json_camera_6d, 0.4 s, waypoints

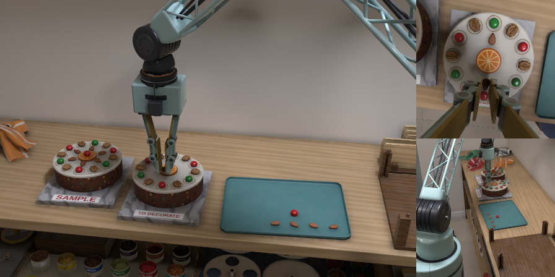R -117 66 1452, 1 88 48, 99 7 -13, 14. Camera 883, 0 -88 -48
{"arm": {"position": [-0.117, 0.066, 1.452], "rotation": [0.149, -0.476, 0.867, 0.989, 0.066, -0.134], "gripper": 0.014}}

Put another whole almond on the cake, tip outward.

{"arm": {"position": [-0.117, 0.088, 1.464], "rotation": [0.149, -0.479, 0.865, 0.989, 0.071, -0.131], "gripper": 0.011}}
